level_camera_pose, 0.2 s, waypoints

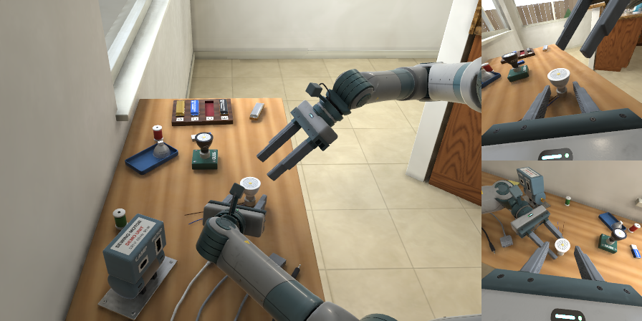R 69 626 856, -72 66 -21, -29 0 96, 66. L 26 716 841, 25 36 90, 96 0 -27, 58. Camera 1587, 0 58 81, 100 -1 0
R517657464428566479471500596066 L506679460525536590596500473058

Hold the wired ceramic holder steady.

R517656464 L506679461525536590596500473058
